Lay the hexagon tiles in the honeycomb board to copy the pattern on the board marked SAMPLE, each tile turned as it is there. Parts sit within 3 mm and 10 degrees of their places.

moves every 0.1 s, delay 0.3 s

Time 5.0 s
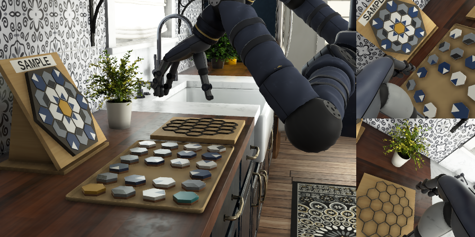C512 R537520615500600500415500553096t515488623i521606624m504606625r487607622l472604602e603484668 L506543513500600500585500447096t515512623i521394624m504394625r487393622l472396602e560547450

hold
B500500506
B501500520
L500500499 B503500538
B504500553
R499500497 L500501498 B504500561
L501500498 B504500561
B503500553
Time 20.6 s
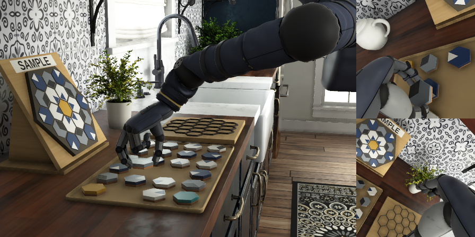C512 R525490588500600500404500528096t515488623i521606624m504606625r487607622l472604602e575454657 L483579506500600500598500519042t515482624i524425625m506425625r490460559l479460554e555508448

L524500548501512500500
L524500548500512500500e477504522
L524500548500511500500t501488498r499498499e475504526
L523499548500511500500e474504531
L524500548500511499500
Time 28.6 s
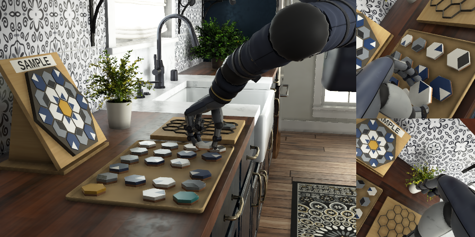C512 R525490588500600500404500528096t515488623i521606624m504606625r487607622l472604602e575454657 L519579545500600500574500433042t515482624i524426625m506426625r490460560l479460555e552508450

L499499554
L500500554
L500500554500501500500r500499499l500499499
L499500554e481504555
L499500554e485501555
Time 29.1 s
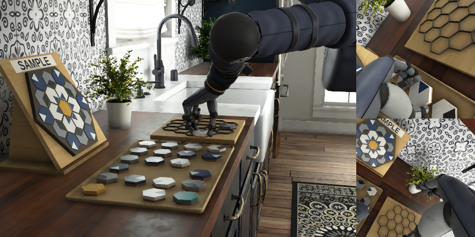C512 R525490588500600500404500528096t515488623i521606624m504606625r487607622l472604602e575454657 L518579577500600500573500432042t515482624i524426625m506426625r490459557l478460552e526512482

L499501553
L499502550500501501500
L500504545
L500503533
L500503520
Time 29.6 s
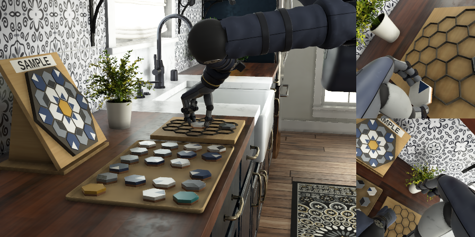C512 R525490588500600500404500528096t515488623i521606624m504606625r487607622l472604602e575454657 L518579603501600499573499431042t515482624i524426625m506426625r490458556l478459551e519514506

L499501509e500499508
hold
L500499499501500500500
hold
L501501500
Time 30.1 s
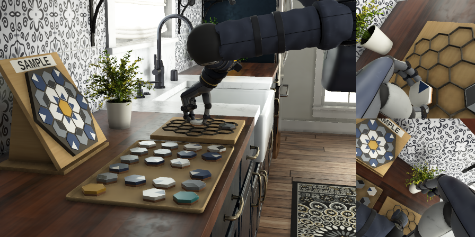C512 R525490588500600500404500528096t515488623i521606624m504606625r487607622l472604602e575454657 L517581616500600500572500431042t515482624i524426625m506426625r490458556l478459551e519516521

L501505500
L501510500
L500511499
L500508500t501491499i499504499m500504499r500499500
L500505500t500497500i500502500m500501500
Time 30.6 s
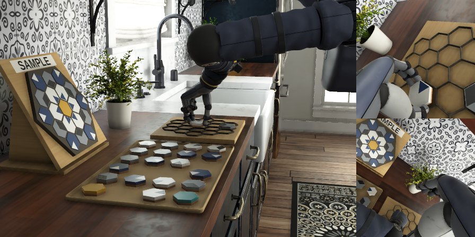C512 R525490588500600500404500528096t515488623i521606624m504606625r487607622l472604602e575454657 L518582616500600500572500431042t515482624i524426625m506426625r490458556l478459551e519517521

L500503500t500501500i500499500m500499500r500501500
Lt500502500i500498500m500497500r500501500
Lt500503500i500496500m500496501
L500500500t500504500i500496500m500496500
L500498500t500504500i500494500m500495500r500500503l500500503
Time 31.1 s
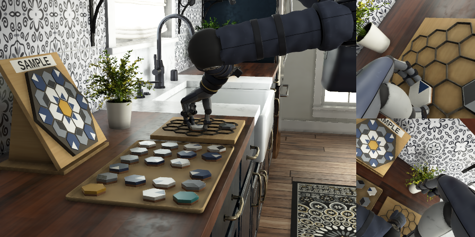C512 R525490588500600500404500528096t515488623i521606624m504606625r487607622l472604602e575454657 L518585616500600500572500431045t515484624i524424625m506424625r490458556l478459551e519519521

L500492500i500496500r500501504l500501503
L500487499t500501500i500498500r500501507l501502506
L497484495500501500500
L493483488r500500504l500500503e497484486
L486485476500502500500l500500502
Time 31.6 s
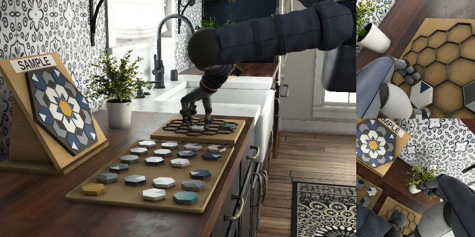C512 R525490588500600500404500528096t515488623i521606624m504606625r487607622l472604602e575454657 L517583616500600500572500431055t515488624i524418625m507418625r490459560l478459554e519519521

L481490465500502500500r500500502
L477495458500503500500
L475498455500503500500
L474500455500503500500e509492454
L475500455500503500500e511489457
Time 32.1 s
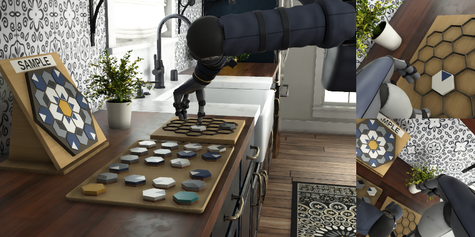C512 R525490588500600500404500528096t515488623i521606624m504606625r487607622l472604602e575454657 L511576604500600500570500429056t515488624i524418625m507418625r490460566l478461559e518513510

L475500455500503500500e513490460
L475500455500503499500
L474500455500503499500
L474500455500503500500
L474500455499503500500
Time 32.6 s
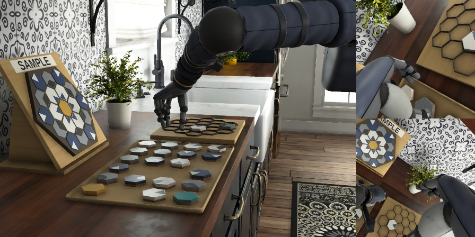C512 R525490588500600500404500528096t515488623i521606624m504606625r487607622l472604602e575454657 L496576577500600500565500424056t515488624i524418625m506418625r490460566l478461559e525508481

L474500455499503500500e515493476
L474500455500503500500e515495478
L475500455500503500500e513498482
L475502455500503500500
L474503456500503501500
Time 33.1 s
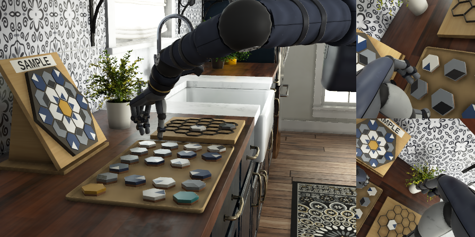C512 R525490588500600500404500528096t515488623i521606624m504606625r487607622l472604602e575454657 L482576553500600500561500421056t515488624i524418625m506418625r490460566l478461559e534505467

L476506457500503500500
L479507462
L485507473499502500500
L490505483
L496502492
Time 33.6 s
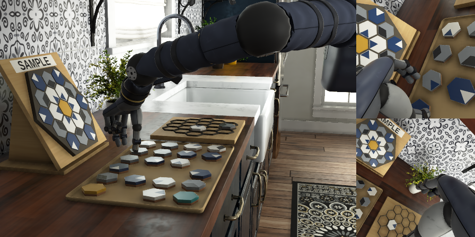C512 R525490588500600500404500528096t515488623i521606624m504606625r487607622l472604602e575454657 L470578531500600501557500418056t515488624i524418625m506418625r490460566l478461559e539507461

L499501498
hold
hold
L500509501500497500500
L499518502500495500500e498501503
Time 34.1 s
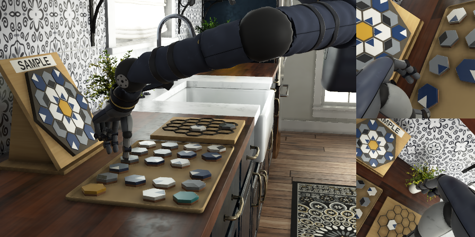C512 R525490588500600500404500528096t515488623i521606624m504606625r487607622l472604602e575454657 L466580525500600500556500417056t515488624i524418625m506418625r490460566l478461559e540509460

L500520501500496500500
L499515501t500496500i500504500m500504500
L500510500t500495500i500505500m500505500
L500504500t500495500i500505500m500505500
Lt500496500i500505500m500505500
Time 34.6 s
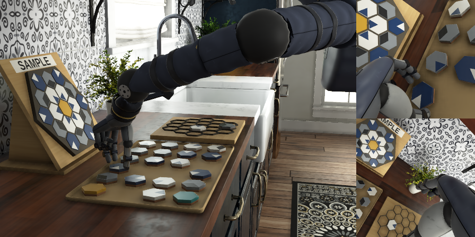C512 R525490588500600500404500528096t515488623i521606624m504606625r487607622l472604602e575454657 L466588525500600500560500420054t515488624i524419625m506419625r490460566l478461559e539511462

Lt500496500i500505500m500505500
Lt500501500i500502500m500501500
L500498500t500496500
L500493500t501491498i499502499m500502499r500500497l500500498
L501486501t501487498i499504499m500505499l501500497
